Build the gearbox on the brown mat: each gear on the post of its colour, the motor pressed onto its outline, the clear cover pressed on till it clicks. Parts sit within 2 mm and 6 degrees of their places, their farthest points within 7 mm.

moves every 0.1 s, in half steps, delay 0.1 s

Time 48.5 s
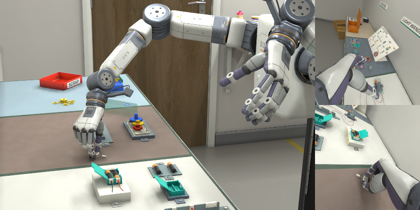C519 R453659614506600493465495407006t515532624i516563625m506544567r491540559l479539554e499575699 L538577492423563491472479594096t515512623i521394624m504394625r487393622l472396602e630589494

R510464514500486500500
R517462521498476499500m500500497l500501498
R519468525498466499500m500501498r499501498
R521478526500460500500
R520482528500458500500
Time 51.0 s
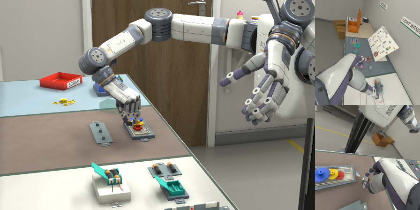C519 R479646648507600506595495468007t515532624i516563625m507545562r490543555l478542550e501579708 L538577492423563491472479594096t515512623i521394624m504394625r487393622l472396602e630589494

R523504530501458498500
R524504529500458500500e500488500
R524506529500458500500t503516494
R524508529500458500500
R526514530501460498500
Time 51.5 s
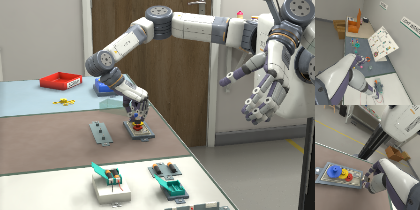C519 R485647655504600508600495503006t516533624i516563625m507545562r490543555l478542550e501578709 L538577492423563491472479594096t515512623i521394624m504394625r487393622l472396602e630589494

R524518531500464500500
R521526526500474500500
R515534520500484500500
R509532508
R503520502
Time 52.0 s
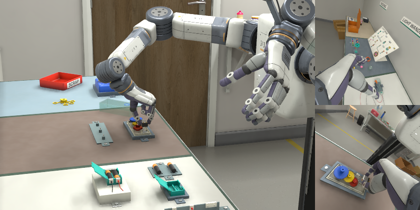C519 R489653660503600509597495523006t517533624i516563625m507545562r490543555l478542550e502580711 L538577492423563491472479594096t515512623i521394624m504394625r487393622l472396602e630589494

R500508500
hold
R500502500
hold
hold
hold
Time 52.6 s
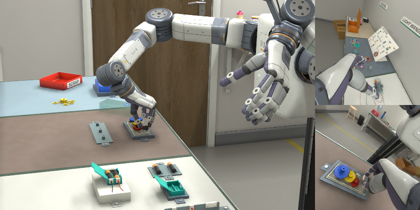C519 R489655660503600509597495522006t517533624i516563625m507545562r490543555l478542550e502580711 L538577492423563491472479594096t515512623i521394624m504394625r487393622l472396602e630589494

R501500498498494499500
R501502498497490498500
R501506498497490498500
R500510500
R500510500
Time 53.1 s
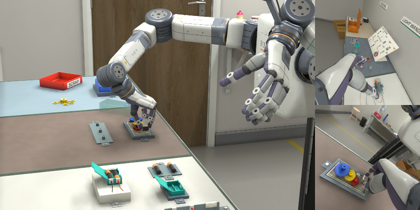C519 R489656660504600507596494528006t517533624i516563625m507545562r490543555l478542550e501581711 L538577492423563491472479594096t515512623i521394624m504394625r487393622l472396602e630589494

R500510500t501515495
R500508500
R500506500
hold
hold
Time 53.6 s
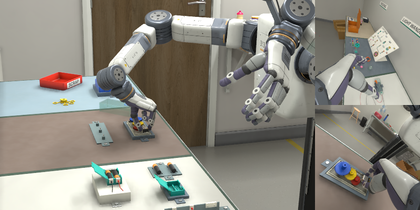C519 R489657660504600507596494528007t516532624i516563625m507545562r490543555l478542550e501582710 L538577492423563491472479594096t515512623i521394624m504394625r487393622l472396602e630589494

hold
R500502500t500508498i501492498
Rt500501500i500499500
Rt500498500i500502500
Rt500497500i500503500
hold
R500498500
R500488500t500499500m500500501
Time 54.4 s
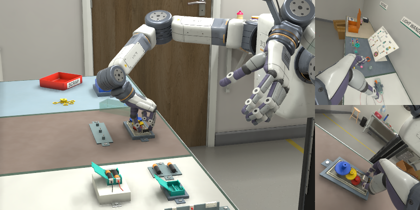C519 R489658660504600507596494528012t516529624i516566625m507545562r490543555l478542550e501582710 L538577492423563491472479594096t515512623i521394624m504394625r487393622l472396602e630589494

R498476499t500498500m500499505r500499502l500499503
R489472498t499498500m500498507r500498506l501497504
R481476496m500498507r500498504l501498506
R475486495i499501500m500498504r500498506l500499503
R476496493m500500502r500499505l500500502
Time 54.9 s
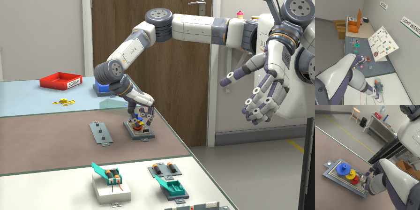C519 R486653659504600507596494528012t515527624i515567625m507542570r490541561l479539556e501580709 L538577492423563491472479594096t515512623i521394624m504394625r487393622l472396602e630589494

R482504495t500499500m500500502r500500505l500500502
R491510499r500500502
R497514501m500501502r500500501l500500502
R500516500
R500518500499500502500l501500501
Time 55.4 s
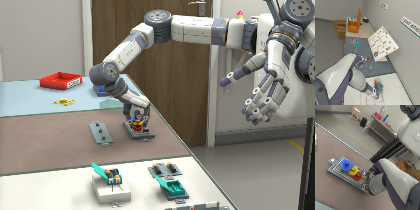C519 R484655659504600507596494528014t515526624i515568625m507543573r490540566l478539559e500582707 L538577492423563491472479594096t515512623i521394624m504394625r487393622l472396602e630589494

R499520502m499501501
R499528504499500504500i500499500
R497534505
R497540505m500500501
R494544505
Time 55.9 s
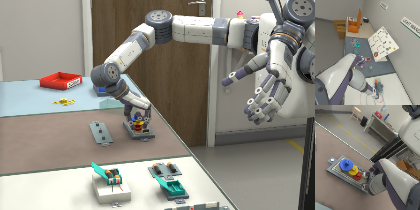C519 R485655659503600508596495528014t515526624i515566624m506543574r490540566l479539559e500582707 L539577492423563491473479594096t515512623i521394624m504394625r487393622l472396602e630589494

R494544505498502503500i500501502
hold
hold
hold
R492528504499500504500t500486500i500519502
R493514503499500502500t500478500i500531501
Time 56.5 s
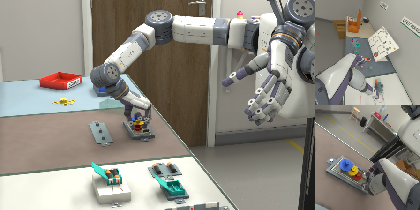C519 R485655659504600507596494527014t515526624i516566624m506543574r490540566l479539559e500582707 L539577492423563491473479594096t515512623i521394624m504394625r487393622l472396602e630589494

R494506501t500481500i500535500
R502498501500498500500i500535498
R506488502i500515497
R502472501i500493500
R496462509499498502500i500487502e505470511
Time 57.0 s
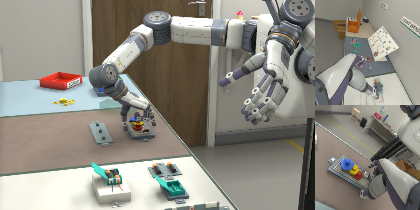C519 R484654659504600508596494528053t515504624i516602624m506543574r490540566l479539559e500581708 L538577492423563491472479594096t515512623i521394624m504394625r487393622l472396602e630588494

R488454521500494500500e507466515
R478452543503484502500
R470458564507474505500i499498500e511464522
R463468582507466505500e515456525
R460476589505462506500e516462530
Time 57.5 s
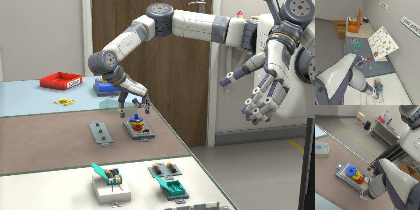C519 R479644668500600510592496539047t515504624i515589625m506543574r490540566l479539559e503572712 L538577492423563491472479594096t515512623i521394624m504394625r487393622l472396602e630589494

R459482591507462507500e518474537
R461488592507462507500e519486542
R461494592507462507500e521488544
R461498592506462509500
R462504593504462508500
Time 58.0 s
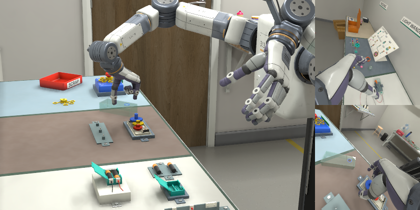C519 R470640691491599513575498566047t515504624i515589625m506543574r490540566l479539559e508568722 L538577492423563491472479594096t515512623i521394624m504394625r487393622l472396602e630589494

R464508594504464508500
R467516594503464509500
R470522589503466509500
R480530574503474507500
R490536556502482504500
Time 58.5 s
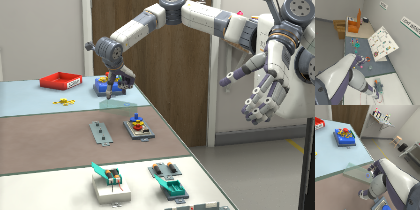C519 R461644713481597511553500585047t515504624i515589625m506543574r490540566l479539559e515570735 L538577492423563491473479594096t515512623i521394624m504394625r487393622l472396602e630589494

R500536532
R504528515
R505516503
hold
hold
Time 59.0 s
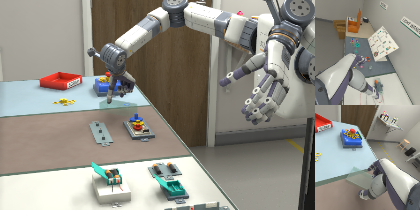C519 R461650719479597511548500588047t515504624i515589625m506543574r490540566l479539559e517572738 L538577492423563491472479594096t515512623i521394624m504394625r487393622l472396602e630589494

hold
R506508502
R511518505
R513526506
R509528504
R503524502
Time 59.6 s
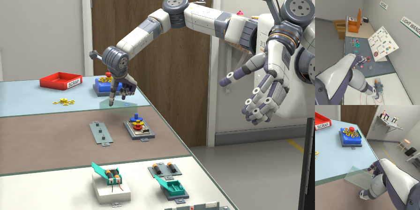C519 R463653720479597511548500588047t515504624i515589625m506543574r490540566l479539559e517574739 L538577492423563491472479594096t515512623i521394624m504394625r487393622l472396602e630589494

R502518501
hold
hold
hold
R500498500501500503500t500506500i500495500
hold
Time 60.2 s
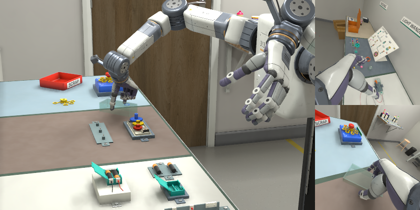C519 R464656720479597511548500588047t515504624i515589625m506543574r490540566l479539559e517574739 L538577492423563491472479594096t515512623i521394624m504394625r487393622l472396602e630589494

Rt500505500i500495500
R499500502t500505500i500495500
Rt500505500i500495500
Ri500495500
Rt500504500i501495500m500500499
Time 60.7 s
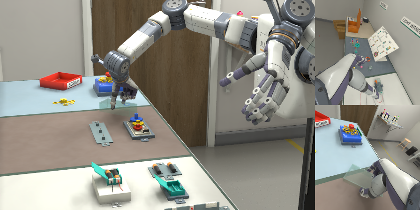C519 R463656720478597511548501588036t515511624i515581625m506543574r490540566l479539559e517574739 L538577492423563491472479594096t515512623i521394624m504394625r487393622l472396602e630589494

Rt501513499i502486499m500500497r500500497l500500498
Rt501523497i502477496
Rt502524496i502476495m500500497r500500497l501500497
Rt502526495i502475495m500500497r500500497
Ri503475495m500500497r500500497l501501498
Rm500500497r500500497l500500498
